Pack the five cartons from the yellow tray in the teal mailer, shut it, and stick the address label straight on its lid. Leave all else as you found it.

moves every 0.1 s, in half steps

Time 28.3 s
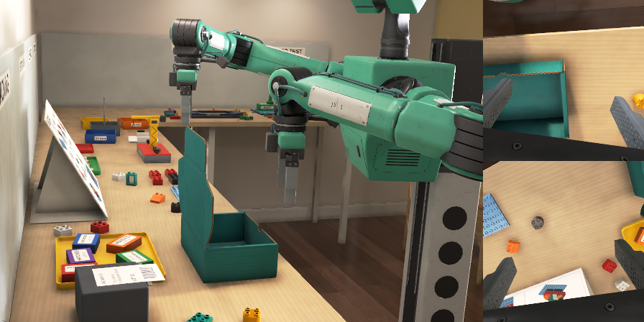C512 R468553633500600500505500400110e497510721 L529576544501600500505500400110e599536485

R502498502 L502498502
R503498503
R506498499496502499500
R512500494491506496500
R519502488486510491500e500504508
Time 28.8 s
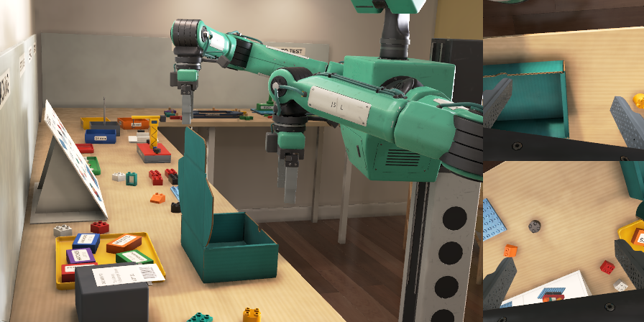C512 R470553632502600496502496400110e497511722 L529576544501600500505500400110e599536485

R525502481480512487500e501502513
R532498475475518482500e502502519
R540492470470522477500e501510525
R544486467467528472500e502512529
R550480462463532465500e503514533
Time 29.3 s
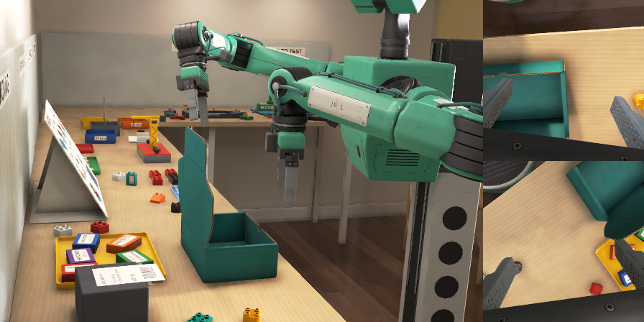C512 R479552623517594470480473406110e498512727 L529576544501600500505500400110e599536485

R552470460460538458500e504516538
R552456460460542452500e505518542
R550442462460548442500e506518544
R542428467460552433500e509518549
R533418473461556426500e511522552
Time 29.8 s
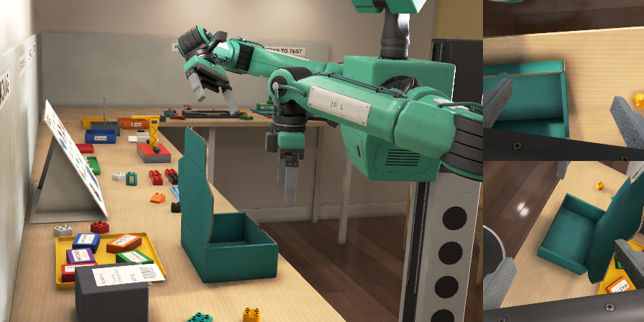C512 R491538613534561429429467438110e500515739 L529576544501600500505500400110e599536485

R519408480462558415500e514524556
R502404492463558408500e515524553
R482406506467558400500e518524555
R463410518468558394500e520526556
R445424533470558389500e524528559
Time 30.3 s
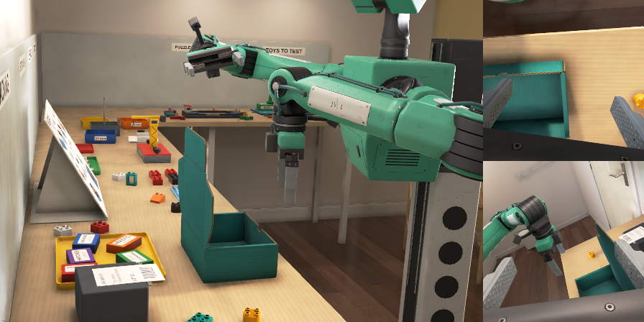C512 R486515613517509402407533487110e505520754 L529576544501600500505500400110e599536485

R430444548471556383500e526526557
R418468562472556381500
R413496575474556379500
R418524584474554379500
R426552592475554382500
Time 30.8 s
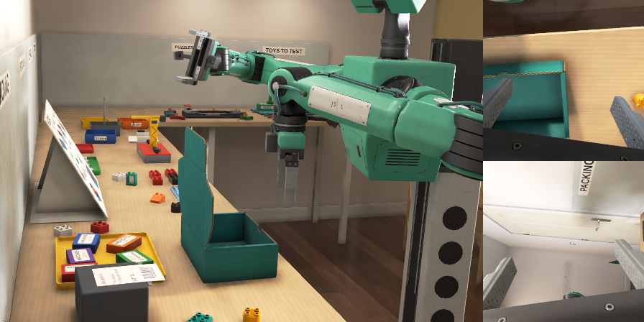C512 R465513631463493407485599499110e513525769 L529576544501600500505500400110e599536485

R441576597479556385500
R461596602482554389500
R483610605483556394500
R503618605488556399500
R526620602493554406500
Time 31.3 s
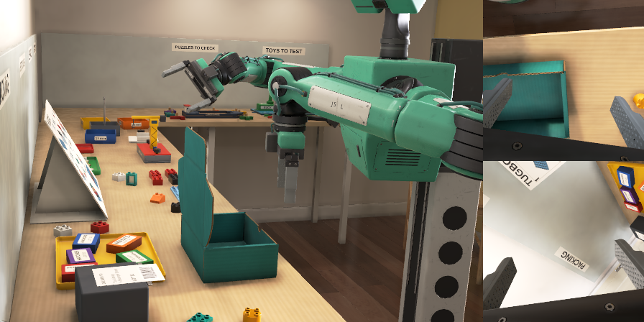C512 R459537655434528431561574471110e523530781 L529576544501600500505500400110e599536485

R545620600496552411500
R562612596500552418500
R574600590504548427500
R582588584507544434500
R581574576509540443500
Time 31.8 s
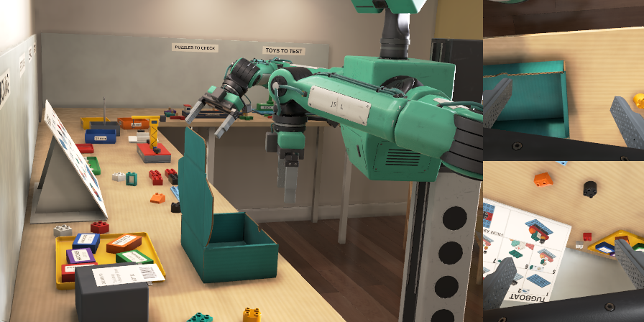C512 R477567681447576461574518435110e533532790 L529576544501600500505500400110e599536485

R579558567511534451500
R573546558512530458500
R565536549510524465500
R555526539509520471500
R542518530509514479500
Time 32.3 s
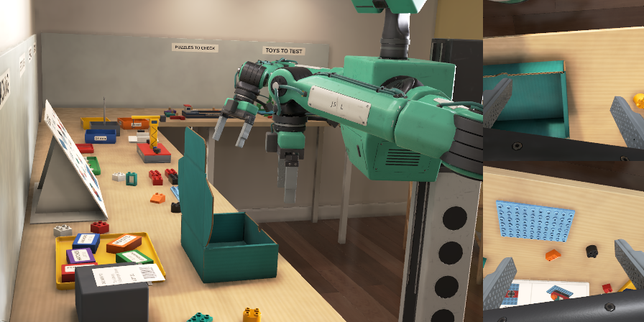C512 R494578694468592478559501419110e539532794 L529576544501600500505500400110e599536485

R528510521507510487500e502510502
R514504511504504493500e502510502
R505500503e500504502
Re498498500
hold
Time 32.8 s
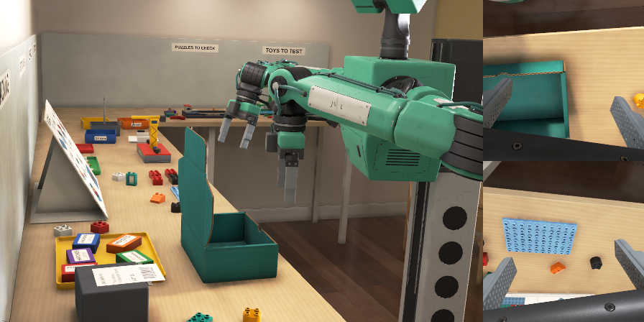C512 R497579696472594481557500418110e540533795 L529576544501600500505500400110e599536485

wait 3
R503498503
hold
hold
R502498500
hold
hold
B502506505
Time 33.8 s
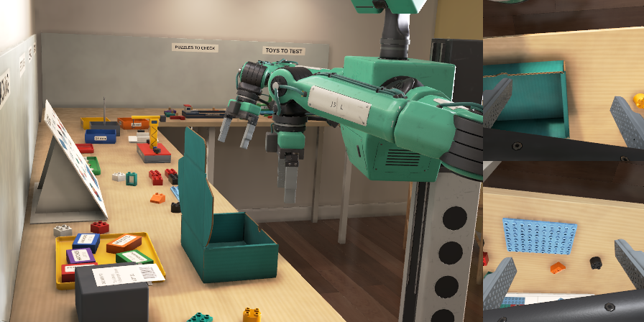C512 R497579696472594481557500418110e540533795 L529576544501600500505500400110e599536485

B506518515
B511532527
B515545536
B518553543
B519557547
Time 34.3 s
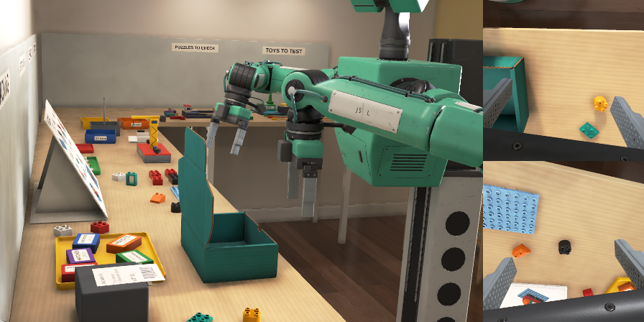C512 R488579666474594478565500424110e521533768 L535576518501600500515500401110e611536467

B517555546
B515548540
B512538531
B509525521
hold
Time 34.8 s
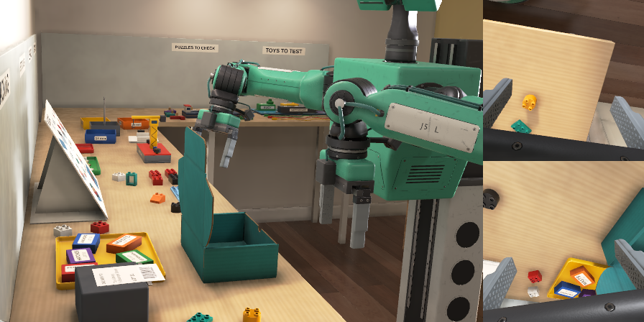C512 R482579627477594476574500432110e501533733 L547576486501600501527501404110e629536445

hold
hold
hold
hold
hold
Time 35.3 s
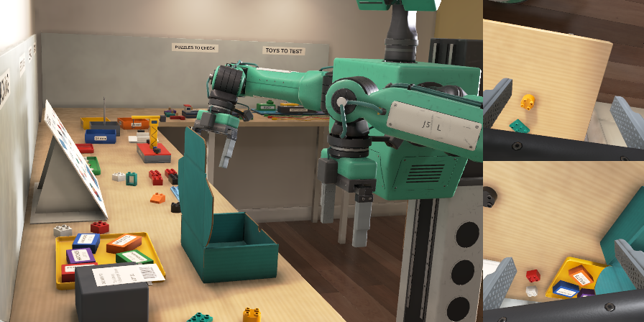C512 R482579626477594475574500433110e501533732 L548576485501600500528500404110e630536444

hold
hold
hold
hold
hold
hold
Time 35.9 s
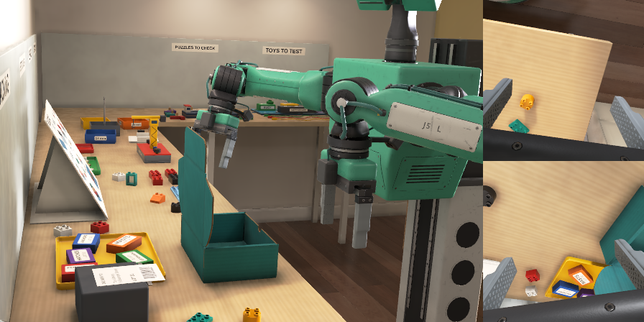C512 R482579625477594475574500433110e501533732 L547576485501600500528500404110e630536444

L499498504502504500500
L496500507504508501500
L492500510505512503500
L489502512505518503500e487508495
L484500517507524506500
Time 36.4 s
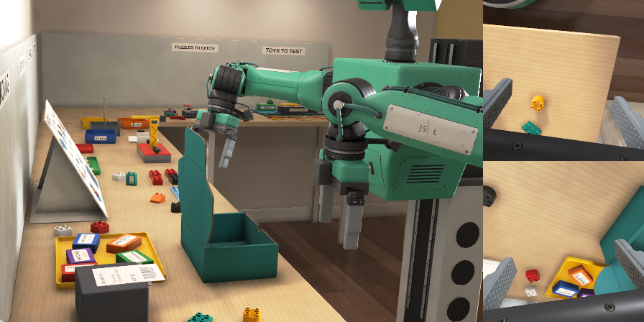C512 R482579625477594475574500433110e501533732 L546577487500600504520504402110e628537444

L479500520509528506500
L476500523511532507500e479512493
L474500525512536509500e480506496
L471496530511540513500e474502496
L468496534511544513500e468508495
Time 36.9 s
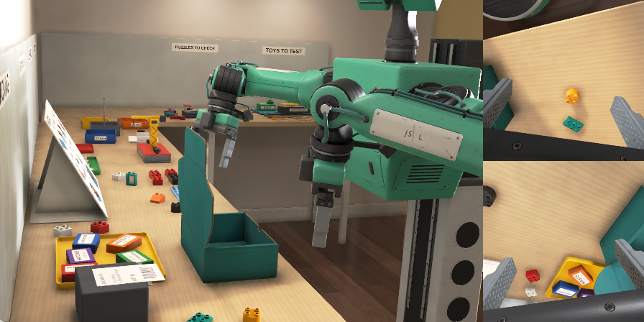C512 R482579625477594475574500433110e501533732 L538577494495599516484515402110e623540443

L466494531510546512500e464502494
L466492533509546514500e466500494
L466490533509548516500e468496495
L468488534509548516500e462494497
L466488531507546516500e460488497
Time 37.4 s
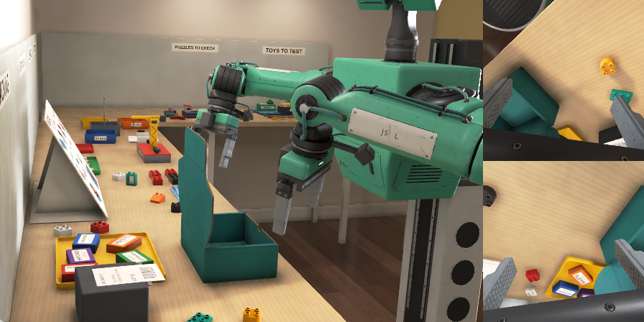C512 R482579625477594475574500433110e501533732 L529575502492596527443518420110e614539442

L468486532504546517500e462484497
L471486528502544517500e466478496
L474484525500540516500e470480497
L475484521501536515500
L477486519501534515500
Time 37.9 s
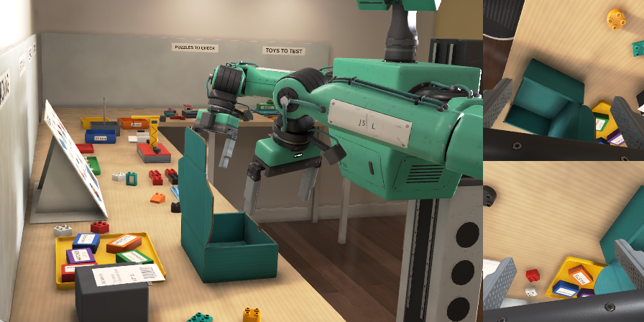C512 R482579625477594475574500433110e501533732 L522571508490594532417510444110e606535442

Re496502499 L482490516499530512500e481468502
L485488513497526512500e483458502
L488486510498522510500e487468501
L492492506498518508500e492486500
L493494505499512506500e492490500
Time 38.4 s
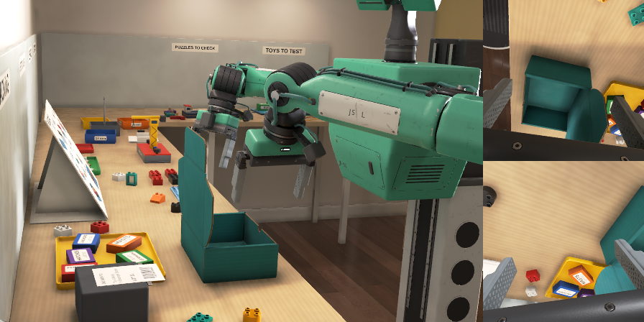C512 R482579626477594475574500433110e501534732 L518569511489594534406501465110e602528442

L497496503
L500496502500502502500
hold
hold
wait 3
L503498503
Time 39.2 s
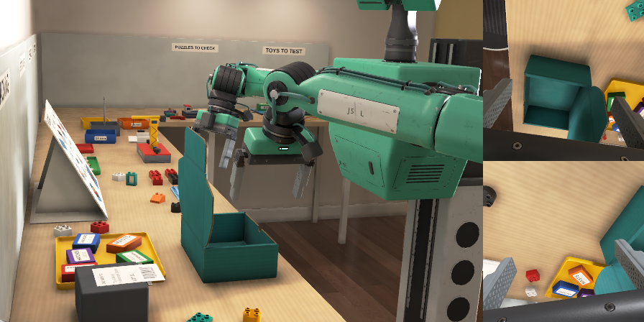C512 R482579625477594475574500433110e501534732 L517569511488593534405500467110e602528442

hold
hold
R487508495502498498493
R468518487505494497475 L502498500
R441532472508490494500
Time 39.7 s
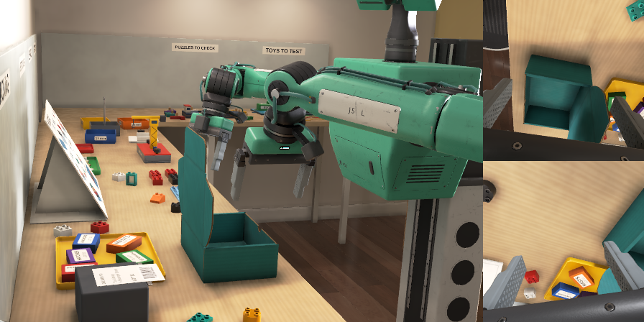C512 R477582624480595477576500435085e499535730 L517569511488593534405500467110e602528442

R422542464510486492481e454510442
R413550452512482492500e445510426
R408552442512480494487e445514418 Le500494500
R418548428510480494500e443518405
R427546414507482495500
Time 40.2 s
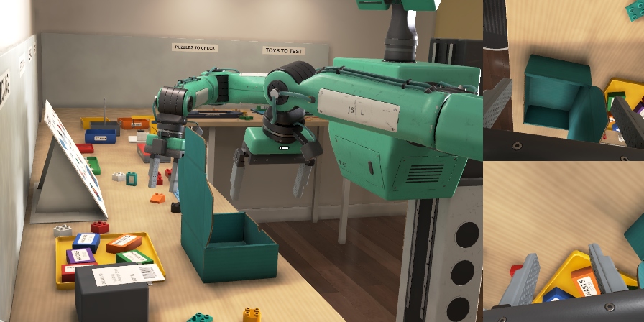C512 R454595609490598483586500448055e485538711 L517569511488593534405500467110e602527442

R441540398505482497500
R453536391502482500500
R466530388500482502500
R473524393500482502500e476514390
R480516417500486502500e484510408
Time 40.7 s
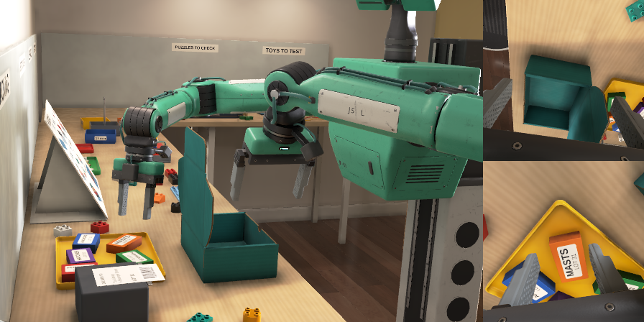C512 R443604581494599484593500463055e475543681 L517569511488593534405500467110e602527442

R488510444500492502500e491504439
R496504472498496502500
hold
R500496502
hold
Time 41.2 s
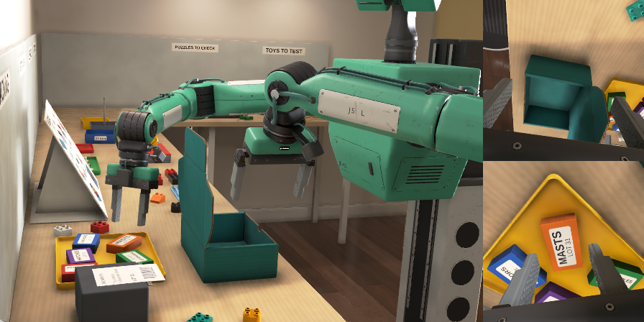C512 R442605576494598484594500465055e473544674 L517569511488593534405500467110e602527442

R502502502
R498510498
R497524495
R496538491
R496546491
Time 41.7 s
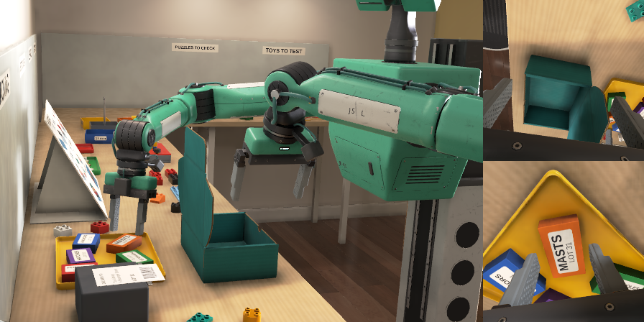C512 R441610575494598483594500465055e473546672 L517569511488593534405500467110e602527442

R499542494
R500528498500500500496
R500514500
R500504502500500500496
R502500502
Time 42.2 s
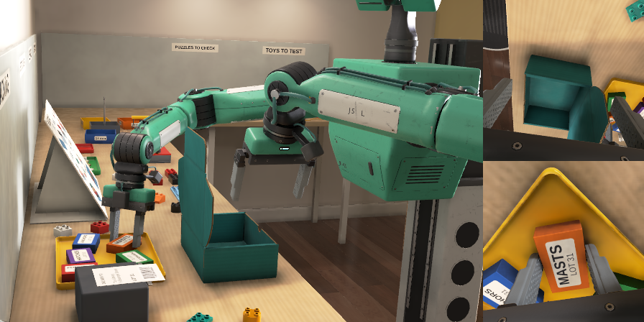C512 R440617573494599484594500465048e474550670 L517569511488593534405500467110e602527442

R502500502500500500496
hold
R502498502500500500496
hold
R502498502500500500496
R502498502500500502505
hold
R502498502500500500500
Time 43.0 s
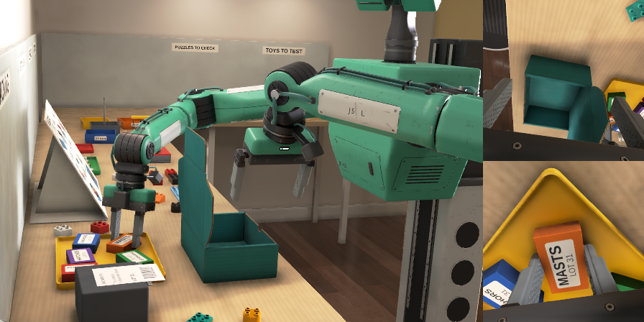C512 R440617573494598484594500465044e474550670 L517569511488593534405500467110e602527442

R502494502
R502476500
R503456507
R507436532500506500500e499466533
R512430564500512500500e502460562
